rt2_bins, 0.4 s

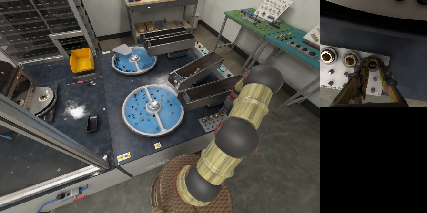R 405 -522 26, -1 0 -100, 23 -97 0, 22. Base. Camera 45 160 903, 55 -19 -81, -33 -94 0

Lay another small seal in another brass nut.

0 129 128 131 128 128 128 213 128 128 128
